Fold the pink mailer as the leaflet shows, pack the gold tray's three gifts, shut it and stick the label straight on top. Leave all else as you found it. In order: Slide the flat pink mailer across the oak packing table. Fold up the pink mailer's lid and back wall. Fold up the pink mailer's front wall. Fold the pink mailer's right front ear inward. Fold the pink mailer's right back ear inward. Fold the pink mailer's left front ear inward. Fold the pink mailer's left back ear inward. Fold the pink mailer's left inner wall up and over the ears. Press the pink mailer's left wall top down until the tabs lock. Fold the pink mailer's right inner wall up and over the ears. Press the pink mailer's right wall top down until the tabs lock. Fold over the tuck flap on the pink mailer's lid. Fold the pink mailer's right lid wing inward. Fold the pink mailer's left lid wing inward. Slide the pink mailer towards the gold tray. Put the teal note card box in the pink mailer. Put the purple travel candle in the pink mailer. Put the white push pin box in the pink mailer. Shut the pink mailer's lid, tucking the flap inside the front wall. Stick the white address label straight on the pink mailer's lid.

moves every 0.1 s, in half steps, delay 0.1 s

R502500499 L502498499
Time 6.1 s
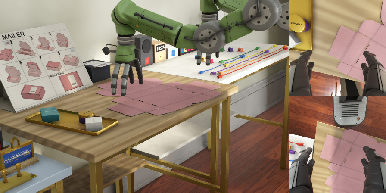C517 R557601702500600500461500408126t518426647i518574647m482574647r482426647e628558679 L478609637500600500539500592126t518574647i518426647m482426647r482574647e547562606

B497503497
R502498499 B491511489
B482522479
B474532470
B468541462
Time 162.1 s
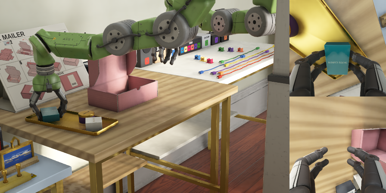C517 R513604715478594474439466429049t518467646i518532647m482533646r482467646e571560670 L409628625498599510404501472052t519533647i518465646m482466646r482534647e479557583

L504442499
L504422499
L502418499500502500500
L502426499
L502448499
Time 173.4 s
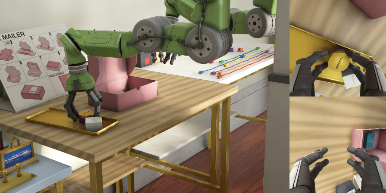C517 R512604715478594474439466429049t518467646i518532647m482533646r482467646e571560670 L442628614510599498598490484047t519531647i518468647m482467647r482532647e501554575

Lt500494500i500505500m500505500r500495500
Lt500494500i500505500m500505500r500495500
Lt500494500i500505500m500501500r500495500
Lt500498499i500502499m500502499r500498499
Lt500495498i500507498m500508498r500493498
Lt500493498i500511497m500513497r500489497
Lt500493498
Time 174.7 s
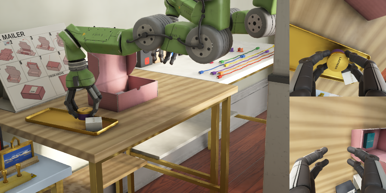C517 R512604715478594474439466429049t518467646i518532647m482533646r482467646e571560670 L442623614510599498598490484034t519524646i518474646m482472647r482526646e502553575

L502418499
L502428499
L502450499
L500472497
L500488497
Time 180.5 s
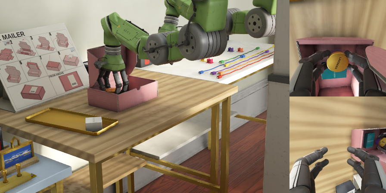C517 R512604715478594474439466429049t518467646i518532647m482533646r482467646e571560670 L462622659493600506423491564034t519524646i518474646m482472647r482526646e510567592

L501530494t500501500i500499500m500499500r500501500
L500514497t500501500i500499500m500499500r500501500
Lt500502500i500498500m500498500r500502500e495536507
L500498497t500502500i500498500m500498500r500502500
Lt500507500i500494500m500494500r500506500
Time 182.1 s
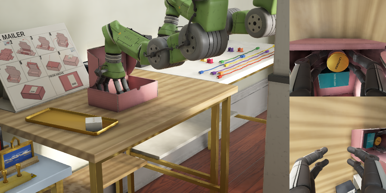C517 R513604715478594474439466429049t518467646i518532647m482533646r482467646e571560670 L462628659492599507424489564054t519535647i518465647m482464647r482535647e511571591

L503446497
L514432489
L525432474
L542436456
L548442438499500498500
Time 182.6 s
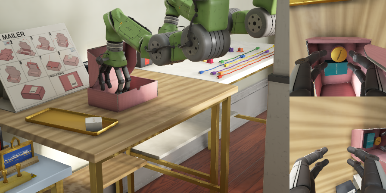C517 R513604715478594473439466429049t518467646i518532647m482533646r482467646e571560670 L465614655491599507424489564054t519535647i518465647m482464647r482535647e515567587

L518462421497500497500
L478482410496498495500
L456496404496490495500
L451500408496480495500t500502500i500497500m500498500r500503500
L461500423496466495500t500508500i500492500m500492500r500509500
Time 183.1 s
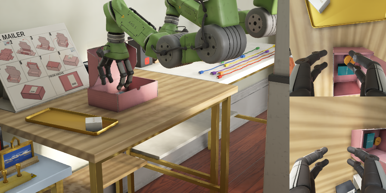C517 R513604715478594473439466429049t518467646i518532647m482533646r482467646e571560670 L464607634493600506420491560055t519536647i518465647m482464647r482535647e517567574

L474500439496452495500t500510500i500489500m500490500r500511500
L485500453499444496500
L491502461497444497500
L491500466497444497500
L492500471497444497500
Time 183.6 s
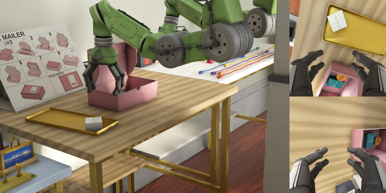C517 R513604715478594474439466429049t518467646i518532647m482533646r482467646e571560670 L458607621496600502403495523075t519545647i518454647m482455647r482545647e517564570

L493500472499444498500e498498494
L496502473497444500500e499504496
L497502474497444500500e499500496
L495498475497444500500e497500497
L497500477497444500500e496500498
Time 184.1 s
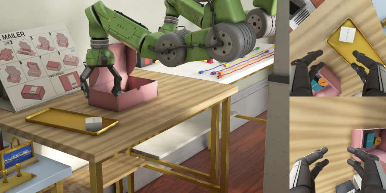C517 R512604715478594474439466429049t518467646i518532647m482533646r482467646e571560670 L456607613497600498404497471076t519546647i518454647m482455647r482546647e517563568

L497502477497444500500e496500498
L497500477497446500500e497500497
L497500477498444501500e497502497
L497500477498444501500e497502497
L498500478497444503500e497498497
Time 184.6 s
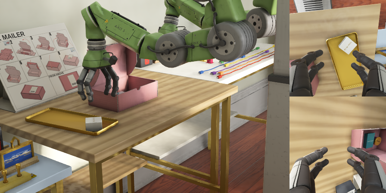C517 R512604715478594474439466429049t518467646i518532647m482533646r482467646e571560670 L455608607499600495435495424076t519546647i518454647m482455647r482546647e517563567

L498500478497444503500e496500498
L497500477497444503500e496500498
L497502477497444503500e496500498
L498500478497446503500e496498498
L498500478497450503500e497498497
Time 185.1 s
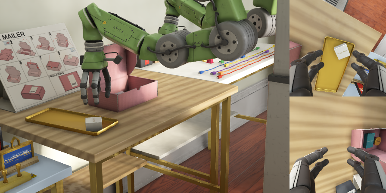C517 R512604715478594474439466429049t518467646i518532647m482533646r482467646e571560670 L454608602500600492477492403076t519546647i518454647m482455647r482546647e517563566

L498500481495454504500e496500498
L499500486497468503500e496502501
L501500492498484501500e496502501
L502498496500494500500
hold
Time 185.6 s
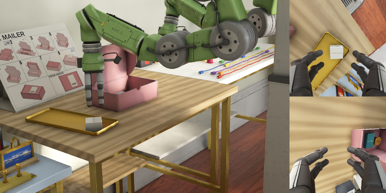C517 R512604715478594474439466429049t518467646i518532647m482533646r482467646e571560670 L453609598501599490512490401076t519546647i518454647m482455647r482546647e517563565

hold
hold
L492540496
L486578496500498500500
L491576495
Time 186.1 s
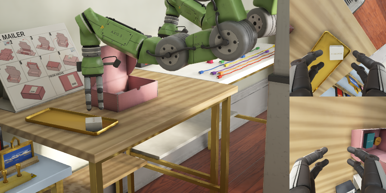C517 R513604715478594474439466429049t518467646i518532647m482533646r482467646e571560670 L452614597502599490512489401076t519546647i518454647m482455647r482546647e517565565

L497552497
L502540499
L502534499
L502520499
hold
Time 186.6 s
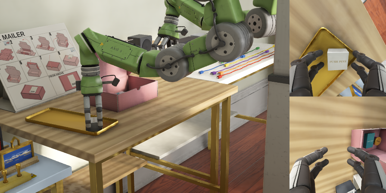C517 R513604715478594474439466429049t518467646i518532647m482533646r482467646e571560670 L451627597502599490513489401076t519546647i518454647m482455647r482546647e516573565

L502500499
Lt500498500i500503500m500502500r500497500
Lt500495500i500505500m500505500r500495500
Li500505500
Lt500496500i500505500m500505500r500495500
Lt500495500i500505500m500505500r500495500
Lt500495500i500505500m500505500r500495500
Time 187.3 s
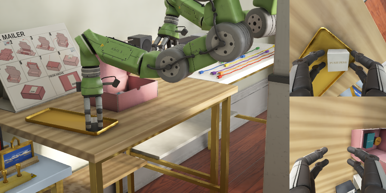C517 R512604715478594474439466429049t518467646i518532647m482533646r482467646e571560670 L451628597502599490513490401063t519540647i518460647m482460647r482540647e517573565

Lt500495500i500505500m500505500r500495500
Lt500495500i500505500m500505500r500495500
Lt500495500i500505500m500505500r500495500
Lt500495500i500505500m500505500r500495500
Lt500498500i500505500m500506500r500495500
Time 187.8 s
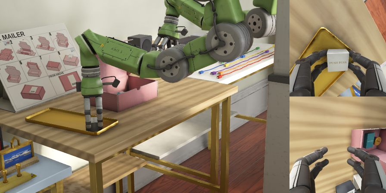C517 R512604715478594474439466429049t518467646i518532647m482533646r482467646e571560670 L451628597502599490513490401051t519533647i518466647m482466647r482534647e517573565

Lt500497499i500503499m500504499r500497499
Lt500495499i500506499m500507499r500494499
hold
L502496499
L502484499e497500503
L502468499e495494504
L500442500
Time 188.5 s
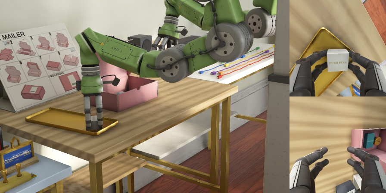C517 R512604715478594474439466429049t518467646i518532647m482533646r482467646e571560670 L451626597502599490513490401049t519532647i518467647m482467647r482532647e517573565

L500422500
L502420499
L502428499
L500450497
L500474497
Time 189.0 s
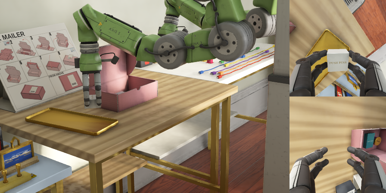C517 R513604715478594474439466429049t518467646i518532647m482533646r482467646e571560670 L451607597501599490513490401049t519532647i518467647m482467647r482532647e515564565

L502490499
hold
hold
hold
L507498505503524500500
L512496511506548498500
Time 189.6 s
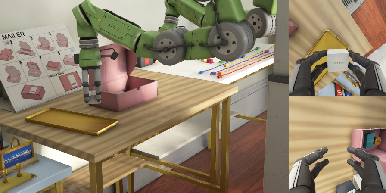C517 R512604715478594474439466429049t518467646i518532647m482533646r482467646e571560670 L451605597502599490513490401049t519532647i518467647m482467647r482532647e515561566

L516498513506556498500
L516498513507556499500
L516496513507558499500
L514496514506558498500
L514498517506558501500
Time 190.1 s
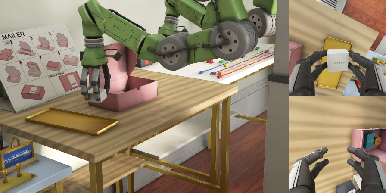C517 R513604715478594474439466429049t518467646i518532647m482533646r482467646e571560670 L455604601499600496459496409049t519532647i518467647m482467647r482532647e518566565

L514498517506558501500
L513498516504558502500e507506499
L511498517504556502500e506500501
L509498521503558503500e503502503
L509498524503558503500e501502504
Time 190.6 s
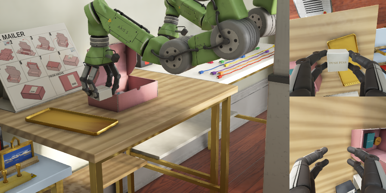C517 R512604715478594474439466429049t518467646i518532647m482533646r482467646e571560670 L458604606497600501421498438049t519532647i518467647m482467647r482532647e520567565

L507498525503558503500e501500504
L507496525501558504500e499498506
L506498526501558504500e498500510
L503498529501558504500
L501498530499558506500
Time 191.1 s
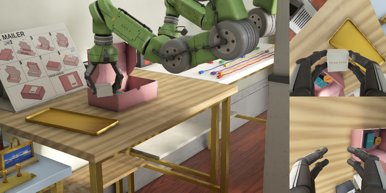C517 R512604715478594474439466429049t518467646i518532647m482533646r482467646e571560670 L459604613495600504401496488049t519532647i518467647m482467647r482532647e520567566

L502498532499556506500e493502516
L506500536499556506500
L510500541498558507500
L520500553497558505500
L527498565498552504500
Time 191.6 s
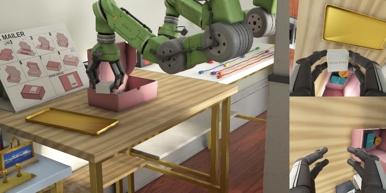C517 R513604715478594474439466429049t518467646i518532647m482533646r482467646e571560670 L461604624492600506411491545049t519532647i518467647m482467647r482532647e518569572

L543500578500534503500
L556500586501514502500
L563500588501504502500
L563500588
L563500588
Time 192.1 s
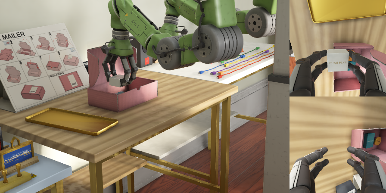C517 R513604715478594474439466429049t518467646i518532647m482533646r482467646e571560670 L474605647492599506423490564049t519532647i518467647m482467647r482532647e519568583

L563500588
L563502588
L558502587
L531508580
L499518568
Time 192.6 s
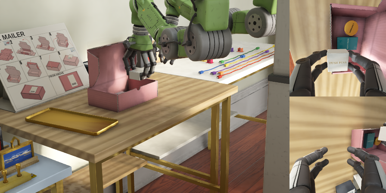C517 R513604715478594474439466429049t518467646i518532647m482533646r482467646e571560670 L488605669492599506423490563049t519532647i518467647m482467647r482532647e521564596

L473530553
L461538537
L464550522
L474558513
L487558503
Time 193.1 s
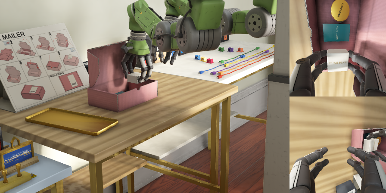C517 R512604715478594474439466429049t518467646i518532647m482533646r482467646e571560670 L484614683492600506423490563049t519532647i518467647m482467647r482532647e517561607

L493552498t500497499i500504499m500505499r500496499
L498542494t500499500i500502500m500502500r500499500e497520497
Re497500503 L499528496t500501500i500499500m500499500r500501500e497518500
L499514496t500501500r500501500
Lt500502500i500498500m500498500r500502500
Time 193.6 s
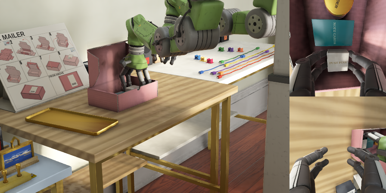C517 R513604715478594474439466429049t518467646i518532647m482533646r482467646e571560670 L482628684492599506423490563051t519533647i518466647m482466647r482534647e516566608

Lt500503500i500497500m500497500r500503500
Lt500506500i500495500m500495500r500505500
Lt500505500i500496500
Lt500503500i500498500
hold
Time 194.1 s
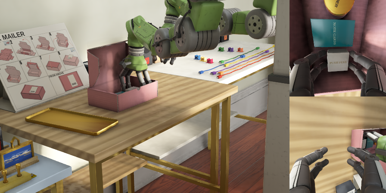C517 R513604715478594474439466429049t518467646i518532647m482533646r482467646e571560670 L482628684492599507423489563061t519539647i518461647m482462647r482538647e516566607

hold
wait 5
R500498484503500500500t500494500i500506500m500506500r500494500 L500472497
R499500473506500501500t500489500i500512500m500511500r500489500 L502444496
R498498466508500501500t500484500i500517500m500516500r500484500 L516430482
R499498464508500501500t500483500i500519500m500518500r500482500 L533430468
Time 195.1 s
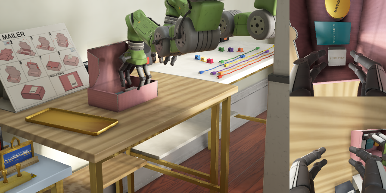C517 R512605712478595476439467428064t518459646i518540647m482540647r482460647e572562667 L482620683492599507423489563061t519539647i518461647m482461647r482539647e516565607

R501500466507502499500t500483500i500518500m500518500r500482500 L544434449
R499500467507502499500 L543442432499500498500
R498500468507500499500 L506462418
R498500468507500499500 L464482411497500497500
R498500468507500499500 L442494406
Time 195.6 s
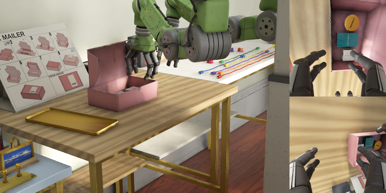C517 R512605703478596484438473426104t518440647i518560647m482560647r482440647e575566657 L487606665492599507423489563061t519539647i518461647m482461647r482539647e521566592

R496500467507500499500 L436496405496500498500
R499502467506500501500 L436496405496500498500
R500500469507500502500 L437494407
R500500469508500501500 L439494408497500500500
R499500467507500499500 L435494411497500500500t500503500i500497500m500497500r500503500
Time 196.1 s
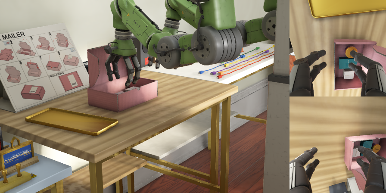C517 R511605696477597490438478425104t518440647i518560647m482560647r482440647e578569652 L471605643494600506423491563061t519539647i518461647m482461647r482539647e518568581

R500502469507500499500 L429488421t500508500i500491500m500492500r500508500
R500502469507500499500 L422480442t500511500i500488500m500489500r500511500
R499502470506500501500 L428472478501498504500i500491500
R498502466508502501500 L439470511502498506500
R492504445517502505500 L455472524
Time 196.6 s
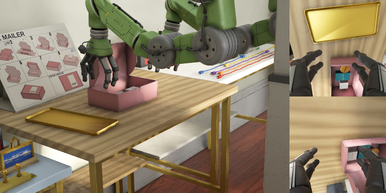C517 R511606688477597497438483423104t518440647i518560647m482560647r482440647e581572645 L452600629493600506423491563083t519550647i518451647m482451647r482549647e511566576

R485508425524502511500 L466476522503500503500
R476510419532502520500 L472478520504500505500
R466512427537502529500 L475478520504500505500
R461514436538502534500 L474478521504500505500
R459516443539502535500 L470480524
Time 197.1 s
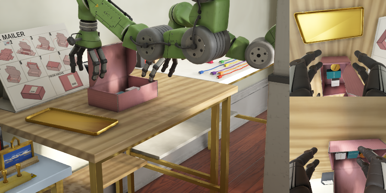C517 R503609668459587527438495422104t518440647i518560647m482560647r482440647e596584630 L442594635490599508423487563084t519550647i518450647m482450647r482550647e502561583

R457518447539502535500 L467476532504500505500
R458520452537502537500 L469472541504498505500
R462530472531502532500 L493474555
R469542494522500524500 L523482566
R483542504511500514500 L543492568
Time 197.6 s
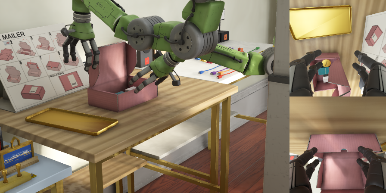C517 R491615660439561550437501422104t518440647i518560647m482560647r482440647e606591629 L438588648488599510423485562084t519550647i518450647m482450647r482550647e497554592

R495534504 L551496567
R500520503 L556496563500500500500
L555496561
L553498562499500498500
L553498562
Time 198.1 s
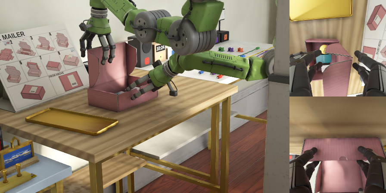C517 R490619660437558551437500422104t518440647i518560647m482561647r482439647e606592629 L450588664488599509423485562084t519550647i518450647m482450647r482550647e501552599

L553498562
L554498557500500497500
L554496538498502494500
L554496516495500494500
L551498493492500491500
